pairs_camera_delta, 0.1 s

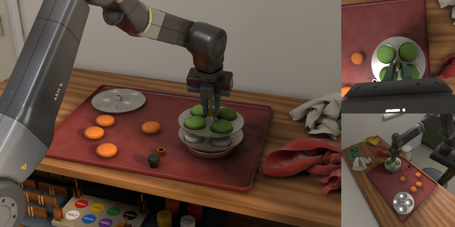R 110 -13 1256, 10 70 71, 95 13 -27, 21. Base. Camera 702, -1 -88 -47

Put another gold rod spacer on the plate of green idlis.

position x=+0 y=+1 z=+1 grip=+15 | base forward=+0 left=+0 turn_left=+0.0
